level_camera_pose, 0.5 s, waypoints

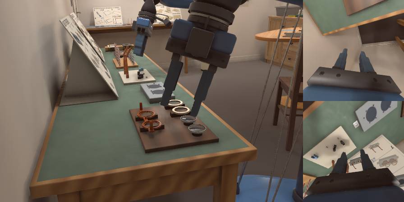R -58 181 1047, -27 93 -26, -13 -31 -94, 42. L 41 155 404, -34 93 -16, 92 29 -27, 39. Base. Camera 302, -1 35 94, 100 4 0
R485545512473593474487469406042 L510539351466593484592529473039 B500500500

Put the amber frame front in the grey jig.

R488552517464588470547489413029 L499551379454588486545510411025
